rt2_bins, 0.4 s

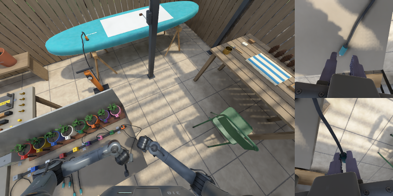R 192 -6 63, -10 -16 -98, 83 -55 0, 13. L 97 148 65, -19 -1 -98, 8 -100 0, 30. Base. Head 0 66. Camera 220 0 954, 41 0 -91, 0 -100 0

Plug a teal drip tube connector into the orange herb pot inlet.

0 128 128 128 128 128 128 254 127 128 124 128 134 127 173 128 128 128 128 128
